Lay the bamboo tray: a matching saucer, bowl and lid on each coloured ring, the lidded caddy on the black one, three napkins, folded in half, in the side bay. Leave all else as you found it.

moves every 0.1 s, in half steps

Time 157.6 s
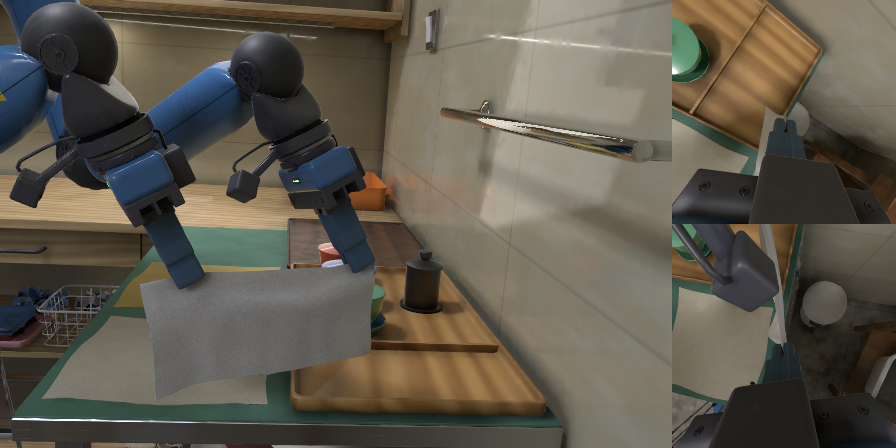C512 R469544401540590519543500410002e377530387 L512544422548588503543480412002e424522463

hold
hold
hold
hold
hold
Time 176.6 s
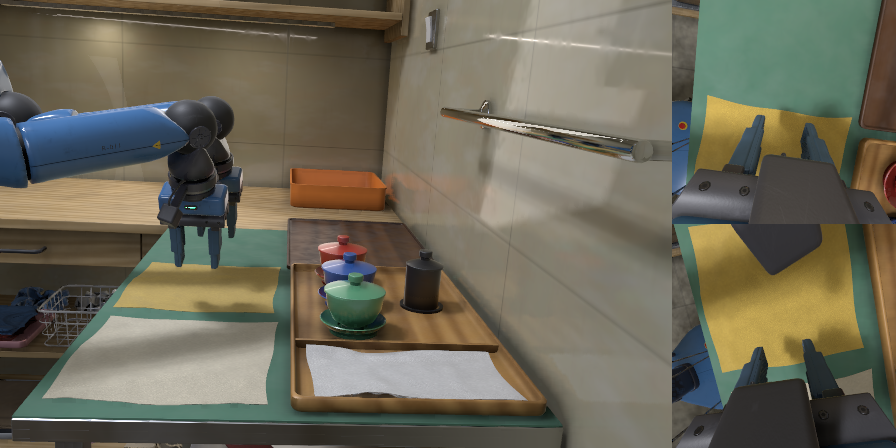C512 R451569494498594535600500504045e386516429 L449569544499594535600500504046e371518512

R500538500499498498500 L500538500
R498530501 L500530500497500499500
R498522501 L497522499
R498516501498500501500 L498516501
R500508500
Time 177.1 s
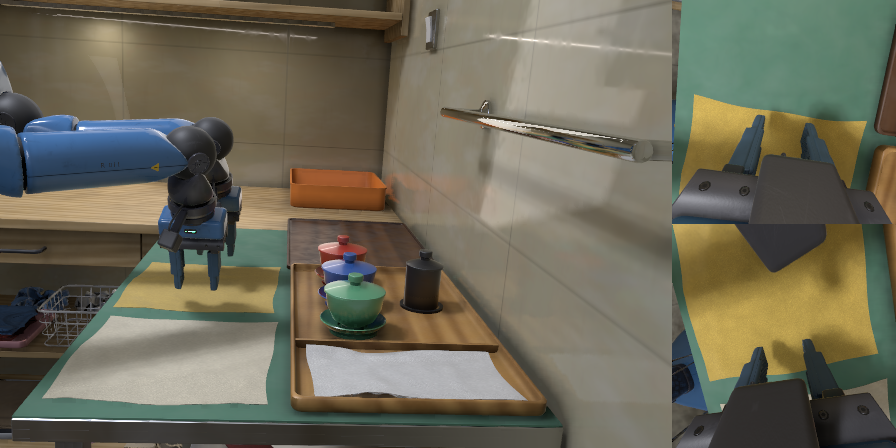C512 R451577494498594534600500504045e386516429 L449577544499594534600500504046e371518512

hold
R499500498
hold
L499500498
R500506500 L499506498
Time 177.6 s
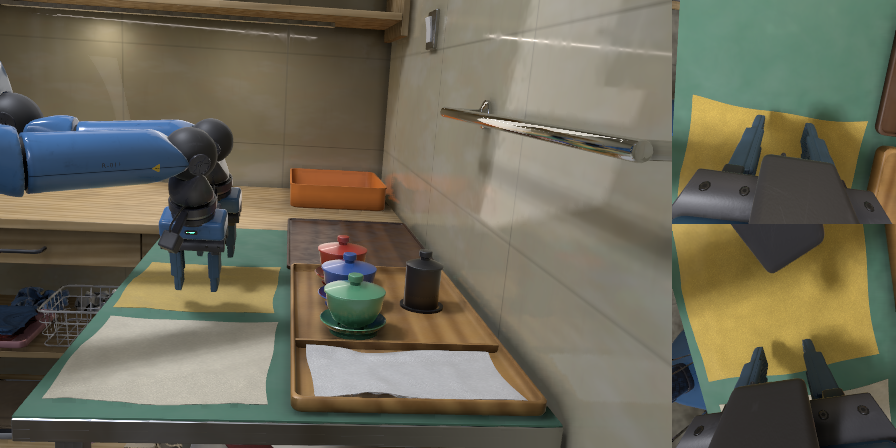C512 R451577494498594534600500504045e386516429 L449577544499594534600500504046e370518512

R500512500 L500512500
R500514500 L500516500
R500514500 L500516500
R497516499 L500514500
R497516499 L497514499
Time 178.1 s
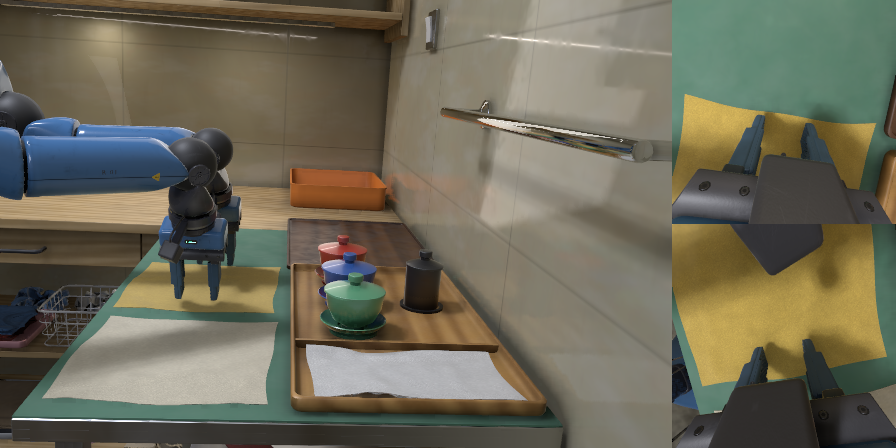C512 R451581494498594534600500505045e386515429 L449581544499594534600500504046e371518512

R497516499 L497514499
R500512500 L500512500
L500506500
R500506500
R500506500500500500500
